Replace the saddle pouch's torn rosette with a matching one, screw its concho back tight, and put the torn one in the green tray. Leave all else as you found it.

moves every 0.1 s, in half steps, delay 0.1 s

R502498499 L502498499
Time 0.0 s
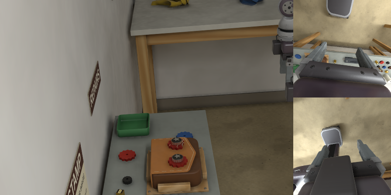C527 R591661584501600499508501600094e642560565 L579652497500600500492500400094e633560472

B503499500
B511497501
B523495503
B534492504
B544489505
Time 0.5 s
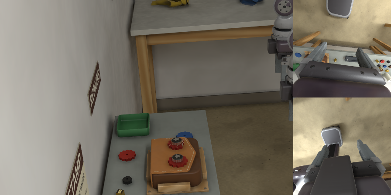C527 R583661586500600500507500600094e632560567 L572652499500600501493501400094e624560474

B551487506
B557486507
L500500500 B561486507
B563485507
B563485508
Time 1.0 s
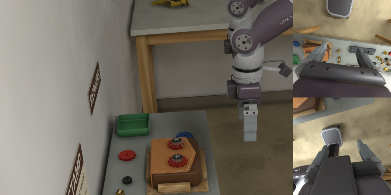C527 R553661593501600499505501600094e608560575 L544652506500600500495500400094e601560481

B560486507
B556487506
B550488506
B541490505
B531492504
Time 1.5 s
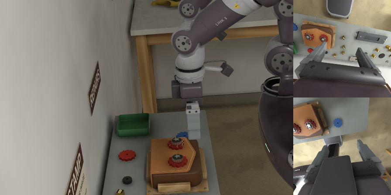C527 R520661600501600499502501600094e575560583 L513653513501600500497500400094e571560490

B520495502
B509498501
hold
hold
hold
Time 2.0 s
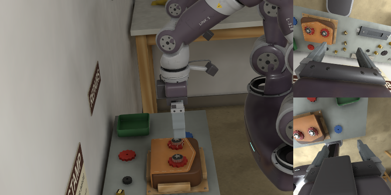C527 R513661601501600499502501600094e566560585 L507652514500600500498500400094e562560492

hold
hold
hold
hold
hold
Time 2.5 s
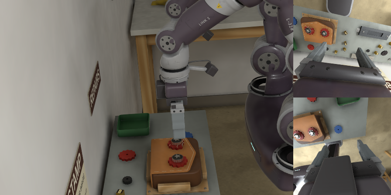C527 R513661601501600499502501600094e565560585 L507652514500600500498500400094e562560492

R510504507500504500500 L501504508500526500460
R516510515500508500500 L499508518500556500460
R523516527501514502500 L499514527500580500460
R531522534501518502500 L499518536500596500485
R541528541502524499500 L500524548500606500500
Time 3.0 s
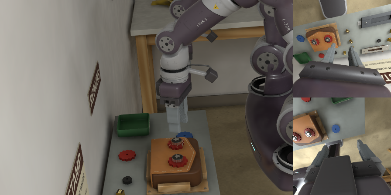C527 R517664606500600499510501600094e566561586 L507655519500600500453500412039e560561494

R545530546502526499500 L499528555502610499500
R541528541502524499500 L499530560502610499500
R533522533503522501500e494500516 L498532563503610501500
R524516524502516499500 L498534564503610501500
R516510515500510500500 L498534564501608502500
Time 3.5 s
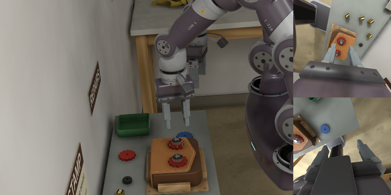C527 R527671616500600500531500595094e565561590 L506663535501600500400501495039e552564502

R510504507 L498534564503608501500
R505500502502502499500 L498534563502608499500
L499536560503608501500
L499536560503606501500
L499536555503604501500
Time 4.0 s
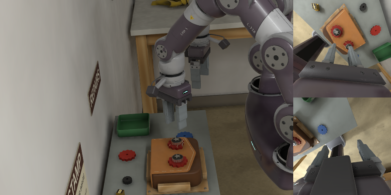C527 R528673618500600500534500594094e564561591 L506673552501600500444500583039e545571514

L497534547503602501500
R501498497 L499530536503600501500
L501526526503594501500
L500522515500580500500
L501514506500560500500
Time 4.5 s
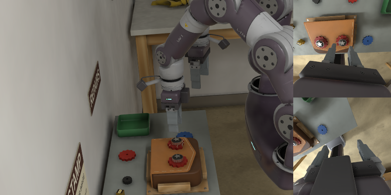C527 R528673618500600500534500594094e564561591 L505682563501600500532500595039e540578524

L500506500503532501500
L500500500503512501500
hold
hold
L501498497
hold
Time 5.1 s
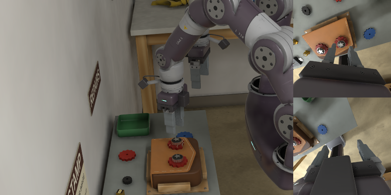C527 R528673618500600500534500594094e564561591 L505683564500600500552499586039e539580525

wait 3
R503496497 L503496497
L505496496
hold
hold
R501498497 L501500497
L501502497
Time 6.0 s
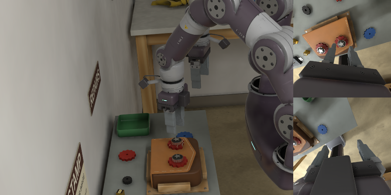C527 R528672618500600500534500594094e565561591 L505683563500600500552499586039e540579525

L502512495
L502524495
L502538495
L504544494
L503536497
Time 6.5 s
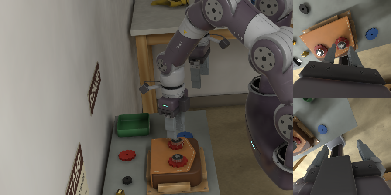C527 R528672617500600500534500594094e565561591 L505688563501600500552500586039e538582527

L501522497
L503510497
hold
L502498499
hold
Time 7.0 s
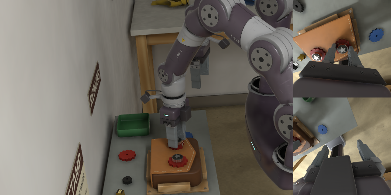C527 R528672617500600500534500594094e565561591 L506694562500600500551499586039e536585528

hold
hold
L502498499500498500484
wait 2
L502500499500492500500
L502498499500452500500
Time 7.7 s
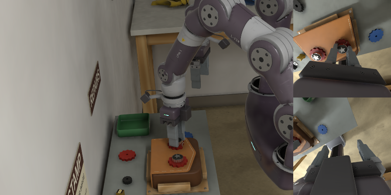C527 R528672617500600500534500594094e565561591 L506694562500600500550500586030e536585529

L502498499500408500500
L502498499500388500490
L502498499500384500500
L502498499500382500500
L500498500500382500500
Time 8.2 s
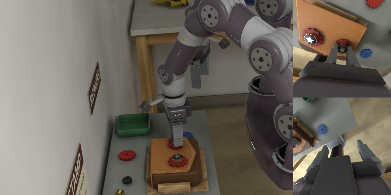C527 R528672618500600500534500594094e565561591 L506694563501600500464500593029e536585529

L500498500500384500500
L502498499500384500500
L501498497500384500500
L501498497500384500500
L501498497500384500500
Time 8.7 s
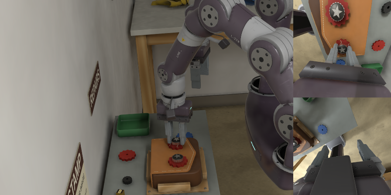C527 R528672618500600500534500594094e565561591 L506694563500600501402500521029e536585529

L501498497500382500500
L501498497500384500500
L501498497500382500500
L503498497500384500500
L503498497500384500500
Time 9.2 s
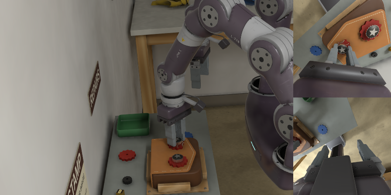C527 R528672617500600500534500594094e565561591 L505694563500600500437500422029e536585528

L503498497500384500500
L503498497500382500500
L503498497500382500500
L503498497500384500500
L504498498502384499500
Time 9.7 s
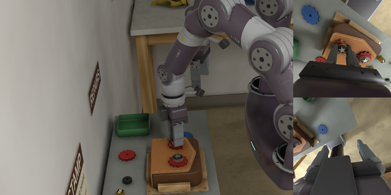C527 R528672617500600500534500594094e565561591 L505694563500600500551500414029e536585528

L504500498502384499500
L504498498500384500500
L502498499500384500500
L502498499500384500500
L502498499500392500500
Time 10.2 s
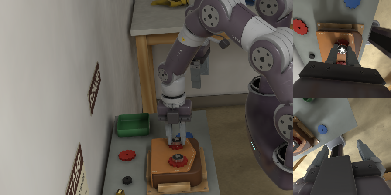C527 R528672617500600500534500594094e565561591 L506694562500600500600500495029e536585528

L502498499500432500500
L502500499500474500500
hold
hold
hold
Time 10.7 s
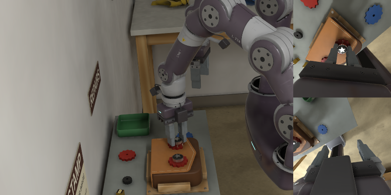C527 R528672617500600500534500594094e565561591 L506694562500600500589500546029e537585528

L500498500500550500510
L500498500500600500500
L502498499500616500500
L501500497500616500500
L501498497502616499500
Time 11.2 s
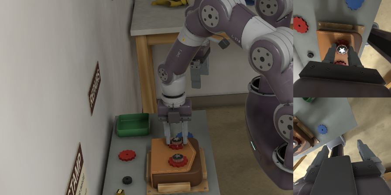C527 R528672618500600500534500594094e565561591 L506694563500600500598500479039e537585528

L501498497502616499500
L502498499500618500500
L502498499500618500500
L501498497500616500500
L501498497500618500500
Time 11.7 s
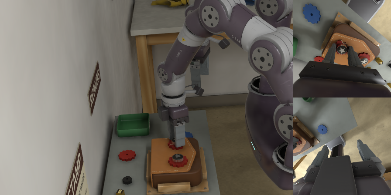C527 R528672618500600500534500594094e565561591 L506694563501600500525500403039e537585528

L501498497500616500500
L501498497500616500500
L502500499500618500500
L502500499500618500500
L501498497500616500500
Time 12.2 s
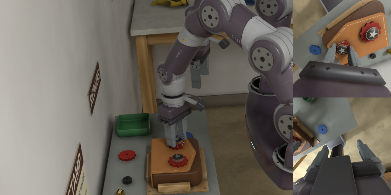C527 R528672618500600500534500594094e565561591 L506694563501600500425500434039e536585528

L501498497500616500500
L501498497500616500500
L501498497500618500500
L502498499502616499500
L502500499502616499500
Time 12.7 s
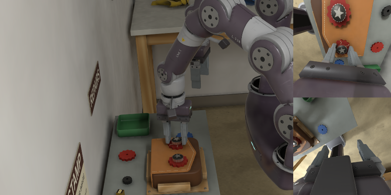C527 R528672618500600500534500594094e565561591 L505694563501600500412501548039e536585528

L501500497501616502500
L503498497501616502500
L503498497500618500500
L501498497500616500500
L501498497501616502500
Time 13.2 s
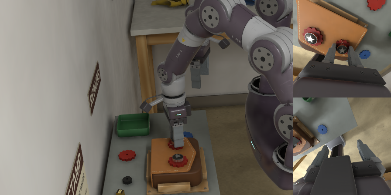C527 R528672618500600500534500594094e565561591 L506694563501600500492500600039e537585528

L501498497501608502500
L502498499500568500500
hold
hold
hold
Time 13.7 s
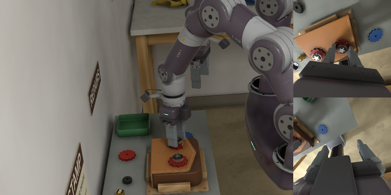C527 R528672618500600500534500594094e565561591 L506694563500600500552500586039e537585528

hold
L501498497500452500484
L501498497500402500500
L501498497500386500500
L500498496500384500500
L502498495500382500500
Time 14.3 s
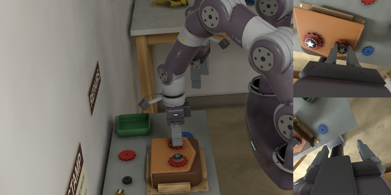C527 R528672618500600500534500594094e565561591 L506694563500600500486500599030e537585528

L503498497500382500490
L503498497500382500500
L503498497500384500500
L503498497500384500500
L504498498500384500500
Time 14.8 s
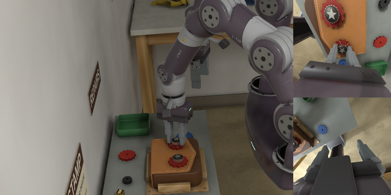C527 R528672618500600500534500594094e565561591 L506694562500600500405500532030e537585528

L504498498500384500500
L504498498500382500500
L504498498500382500500
L504498498500384500500
L504498498500384500500
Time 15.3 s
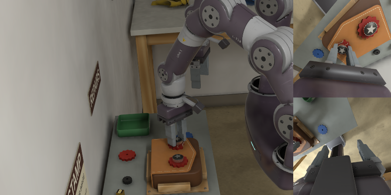C527 R528672617500600500534500594094e565561591 L506694562500600500429500430030e537585528

L504498498500384500500
L504498498500384500500
L504498500500384500500
L503498501500384500500
L503498501500382500500
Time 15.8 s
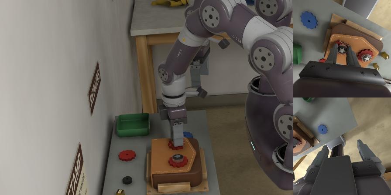C527 R528672617500600500534500594094e565561591 L506694563500600500530500405030e537585528

L503498501500384500500
L502498499502382499500
L502498499502384499500
L502498499500384500500
L502498499500382500500
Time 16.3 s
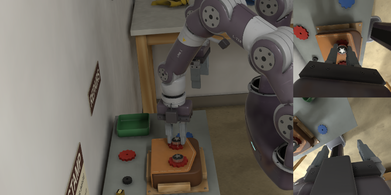C527 R528672617500600500534500594094e565561591 L506694563500600500599500483030e537585528

L502498499500390500500
L502498499500432500500
Re500502500 Le495496504
L502498499500496500500
hold
